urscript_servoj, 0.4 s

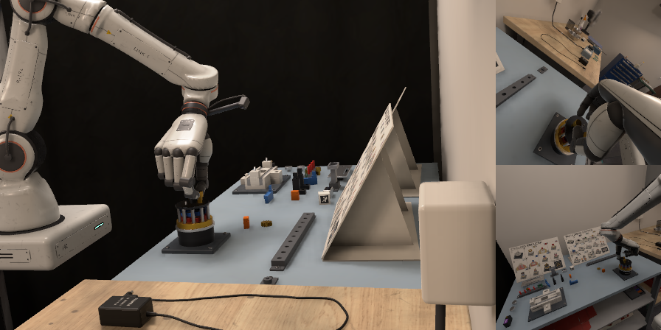R joints -21 10 118 -64 89 105, 494 18 114, 0 -6 -100, -4 -100 6, 12, tips 19 40 156, 25 85 156, 9 62 105, -14 57 94, -30 56 84. Torso joints 506. Base. Camera 947 -1183 424, -26 95 -19, 96 25 -9
servoj([-0.3737, 0.1790, 2.0524, -1.1143, 1.5503, 1.8391])
rq_move(233)
set_thumb([0.019, 0.040, 0.156])
set_index([0.025, 0.085, 0.156])
set_middle([0.009, 0.062, 0.105])
set_ring([-0.014, 0.057, 0.094])
set_little([-0.030, 0.056, 0.084])
set_torso([0.506])
set_base([0.000, 0.000, 0.0000])

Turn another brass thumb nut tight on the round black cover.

servoj([-0.4268, 0.2027, 2.0266, -1.1085, 1.5866, 1.8615])
rq_move(250)
set_thumb([0.025, 0.049, 0.154])
set_little([-0.030, 0.056, 0.083])
set_base([0.000, -0.001, -0.0019])
